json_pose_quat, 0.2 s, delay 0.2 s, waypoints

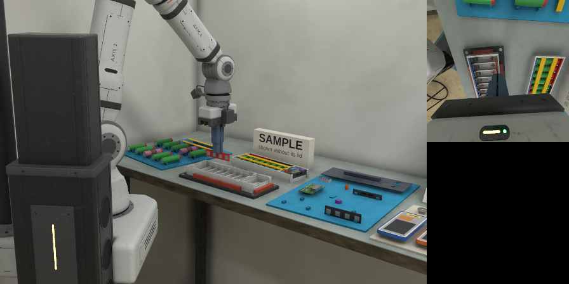R 315 -263 897, 0 -1 -100, 81 -59 1, 1. Camera -1035 -352 1257, 97 7 -25, 8 -100 1
{"arm": {"position": [0.315, -0.263, 0.897], "rotation": [0.003, 0.892, 0.453, -0.001], "gripper": 0.001}}

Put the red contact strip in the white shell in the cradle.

{"arm": {"position": [0.316, -0.264, 0.894], "rotation": [0.002, 0.892, 0.452, 0.002], "gripper": 0.000}}
